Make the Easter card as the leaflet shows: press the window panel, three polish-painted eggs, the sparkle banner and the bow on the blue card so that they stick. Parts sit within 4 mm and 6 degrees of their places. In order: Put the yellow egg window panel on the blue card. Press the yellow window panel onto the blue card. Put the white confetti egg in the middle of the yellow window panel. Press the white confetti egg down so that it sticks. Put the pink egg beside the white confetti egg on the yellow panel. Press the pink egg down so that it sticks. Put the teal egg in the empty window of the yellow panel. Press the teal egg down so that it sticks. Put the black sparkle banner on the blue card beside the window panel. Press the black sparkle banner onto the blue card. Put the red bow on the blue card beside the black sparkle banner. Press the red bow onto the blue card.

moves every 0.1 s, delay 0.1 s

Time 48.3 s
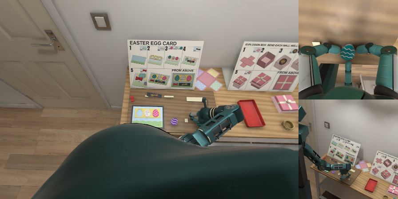C562 R572698314500600500588500452044t500469636i526515637m474515637e532633269

Rt500506500i495497500m504497500
Rt500499500i499499499m501500499
Rt500501498i496498496m503498497
Ri495497496
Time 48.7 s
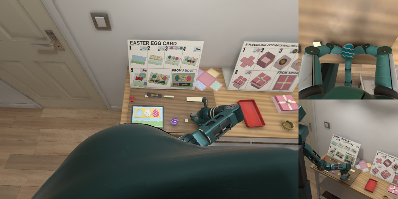C562 R572697314500600501588500452035t500474637i522513638m478513637e533633269

hold
hold
R498491500i496497498
R494482501
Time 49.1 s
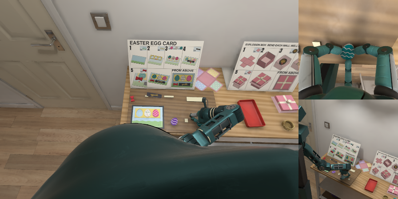C562 R572697314500600500588500452035t500473636i522513637m478512636e532633269

R483481503502500496500t500502499
R470486505505500493500
R457492507504499495500
R450496509502497498500
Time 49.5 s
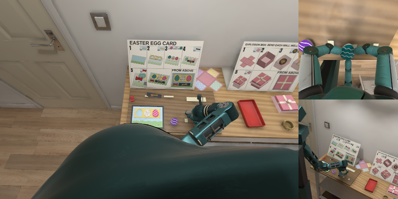C562 R560690316507600505588496453035t500473636i522513637m478512636e520640264

R448499510499496502500
R449501511497495504500
R449501511496495505500
R448500510497495505500
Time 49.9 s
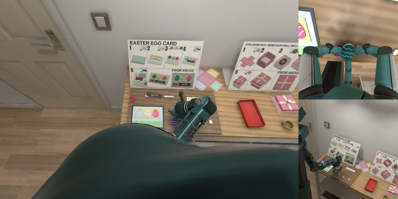C562 R540690320504600503591497458035t500473636i522513637m478512636e512642262

R448500509498496503500
R448500510499496502500
R448500510500496501500
R448500510501496501500
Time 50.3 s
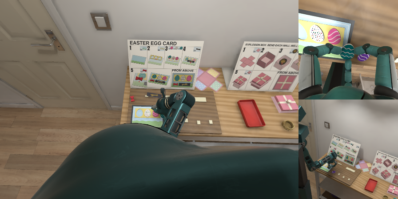C562 R514690325501600500594499465035t500473636i522513637m478512636e503644260

R449501510501497501500
R450502510500497501500
R453506509500497501500
R459510508501497500500
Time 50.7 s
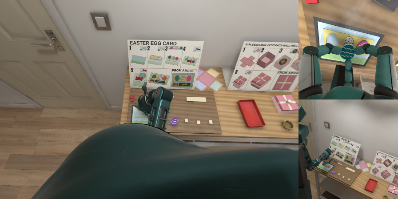C562 R492691329501600500595499470035t500473636i522513637m478512636e498645260

R474514505
R490516502500499501500
R499511500
hold
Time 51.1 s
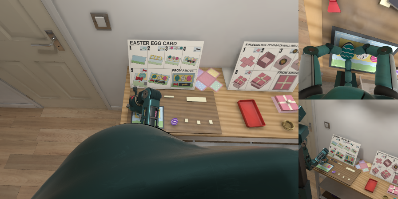C562 R485697330500600500596499472035t500473636i522513637m478512636e496645260

Ri496497497m502498499
hold
hold
R499503500500501500500i497497498m502498499
